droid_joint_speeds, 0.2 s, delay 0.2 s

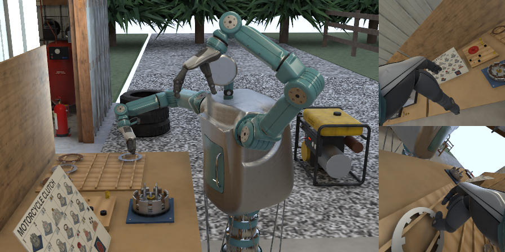R joints 69 85 -74 84 135 -82 -102, 378 -439 49, 0 16 -99, -3 99 16, 13, tips 18 27 106, 17 66 108, 7 43 74. L joints 22 130 42 101 -52 93 -145, 325 306 496, 0 0 -100, -100 0 0, 96, tips 15 12 123, 21 -106 124, 4 -106 125. Torso joints 274. Base. Camera 777 1563 776, -31 -91 -28, -95 33 0

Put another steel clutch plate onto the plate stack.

[-0.10, -0.07, -0.04, -0.09, 0.01, 0.08, -0.12, 0.86, 0.000, 0.000, 0.000, 0.000, 0.000, 0.000, 0.000, 0.000, 0.000, 0.00, 0.00, 0.00, 0.00, 0.00, 0.00, 0.00, 0.00, 0.000, 0.000, 0.000, 0.000, 0.000, 0.000, 0.000, 0.000, 0.000, 0.000, 0.000, 0.000, 0.00]
